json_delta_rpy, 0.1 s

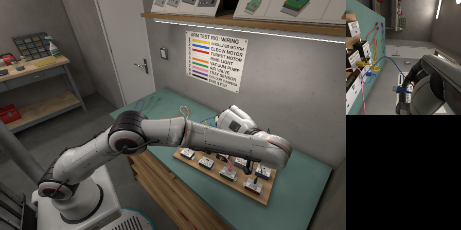R 754 -131 221, 71 52 -47, -44 85 28, 1, tips 23 51 154, 26 81 157, 9 64 88, -14 61 80, -31 59 72. Base. Camera 242 -526 731, 38 70 -60, 85 -52 -7

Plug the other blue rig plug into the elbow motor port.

{"arm": {"position": {"x": -3.2, "y": -2.4, "z": -19.0}, "rotation": {"roll": -2.7, "pitch": -1.8, "yaw": -0.7}, "grip": 0.00}}
